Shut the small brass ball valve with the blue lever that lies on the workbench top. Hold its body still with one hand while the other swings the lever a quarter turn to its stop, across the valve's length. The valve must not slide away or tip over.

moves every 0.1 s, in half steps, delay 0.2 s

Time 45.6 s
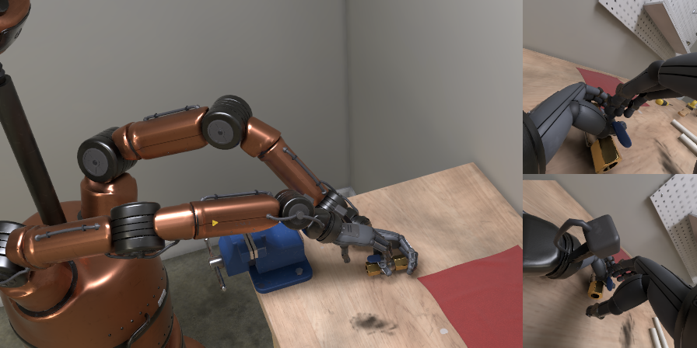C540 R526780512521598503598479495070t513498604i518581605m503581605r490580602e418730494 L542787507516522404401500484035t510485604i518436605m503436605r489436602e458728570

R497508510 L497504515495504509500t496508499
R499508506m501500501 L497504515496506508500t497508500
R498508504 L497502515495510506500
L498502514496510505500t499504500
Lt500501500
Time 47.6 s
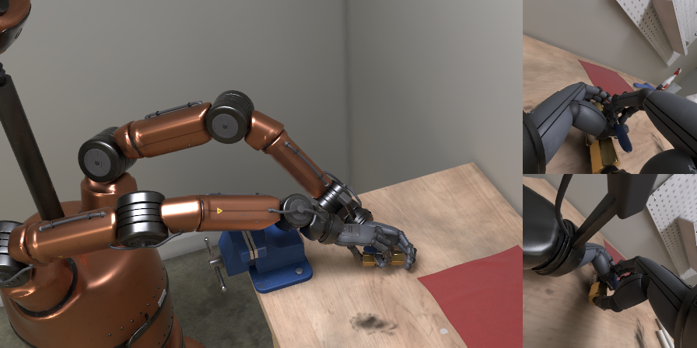C540 R530785516533595500594468489042t512516604i518571606m504571605r489567602e419731500 L541787512507517402401491491044t512489605i518432605m503432605r489432602e459729575

R499500498
Rt500501500i499499500m500499500r500498500 Lt501497499
Rt501509499i499493500m500496500
Rt501516497i499489499m500493499r500496500
Rt502519496i499489499
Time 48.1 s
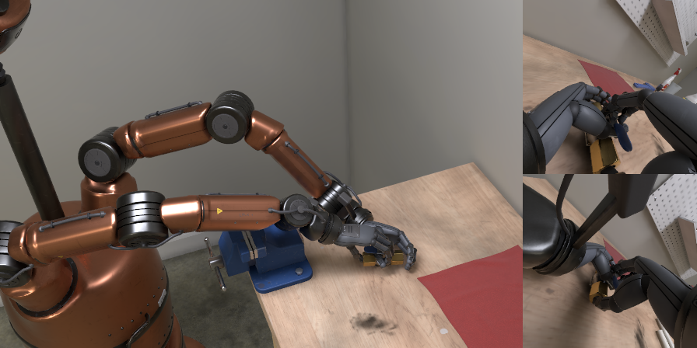C540 R530786516532595500594468489045t512515604i518573606m504572605r489570602e419731500 L541787511507517402401491491043t512488604i518432605m503432605r489432602e459729575

Rr500497500
Rt502512498m500495500r500496500 Lt501498500
Rt501507499i499493500m500497500
R500498500t501504500i499495500m500498500
Rt501502500i499496500m500499500
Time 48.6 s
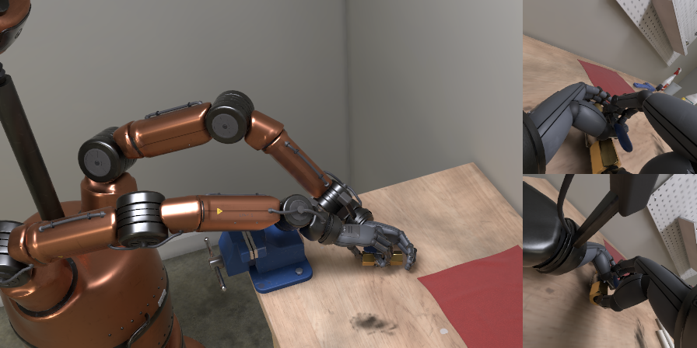C540 R530786516532595500594468489038t512519604i518572605m503569605r489568603e419731500 L541787511507517402401491492044t513489604i518432605m503432605r489432602e459729575

Rt501504500i499495500
Rt501512498i499491500m501497500 L501498502
Rt502521494i499486499m501494499 L502498503
Rt502522494i499485499 L502498509
Ri499485498m500493498r500496499 L501496512t501497501
